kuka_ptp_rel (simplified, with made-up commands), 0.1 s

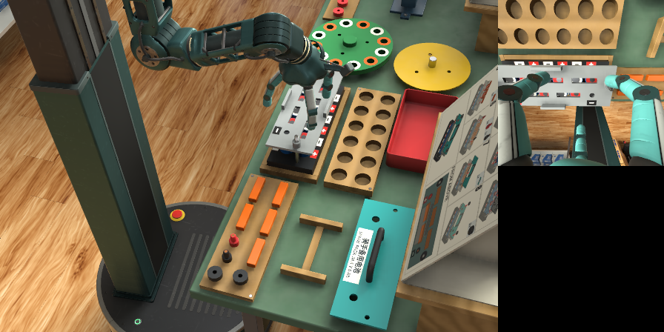R joints 10 -7 121 36 -92 125, 373 17 141, 2 1 -100, -59 -80 -2, 115, tips 0 -62 153, 44 26 153, -73 42 152. Torso joints 803. Base. Camera 563 -1014 1114, -21 64 -74, 97 22 -8

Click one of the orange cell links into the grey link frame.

PTP_REL {A1 2.33, A2 0.35, A3 0.06, A4 0.89, A5 -1.75, A6 -1.45}
GRIP(105.8)
SET_thumb({thumb_x 0.0, thumb_y 1.6, thumb_z 0.0})
SET_index({index_x -2.9, index_y -1.7, index_z 0.0})
